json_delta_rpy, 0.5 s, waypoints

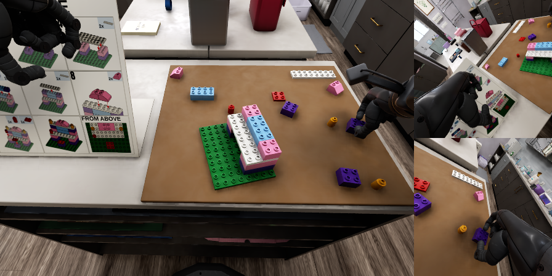R 488 -340 23, 0 0 -100, 90 -44 0, 15, tips 17 25 107, 18 67 108, 6 44 66, -9 40 59, -21 40 53. L 409 221 222, 0 0 -100, -94 34 0, 21, tips 16 -22 107, 17 -72 108, 7 -44 74, -10 -41 66, -21 -39 59. Base. Head 2 42. Camera 169 3 386, 60 3 -80, 3 -100 -1

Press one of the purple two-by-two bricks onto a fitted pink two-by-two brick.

{"right": {"position": {"x": -1.3, "y": 40.0, "z": 40.0}, "rotation": {"roll": 0.1, "pitch": 0.0, "yaw": 6.1}, "grip": 0.00, "thumb": {"thumb_x": 0.7, "thumb_y": 11.5, "thumb_z": -4.3}, "index": {"index_x": 1.7, "index_y": -11.3, "index_z": -5.0}, "middle": {"middle_x": 0.0, "middle_y": 1.0, "middle_z": -4.0}, "ring": {"ring_x": -0.8, "ring_y": 1.3, "ring_z": -2.7}, "little": {"little_x": -0.1, "little_y": 1.2, "little_z": -2.0}}, "left": {"position": {"x": 0.5, "y": 0.4, "z": 0.3}, "rotation": {"roll": 0.0, "pitch": -0.1, "yaw": 0.0}, "grip": 0.21, "thumb": {"thumb_x": 0.5, "thumb_y": -0.2, "thumb_z": 0.3}, "index": {"index_x": 0.0, "index_y": -0.1, "index_z": 0.0}, "middle": {"middle_x": 0.0, "middle_y": 0.0, "middle_z": 0.1}, "ring": {"ring_x": -0.1, "ring_y": 0.0, "ring_z": 0.1}, "little": {"little_x": 0.3, "little_y": 0.0, "little_z": 0.1}}, "base": {"forward": 0.1, "left": 0.0, "turn_left": 0.0}, "head": {"pan": 0.8, "tilt": 0.1}}
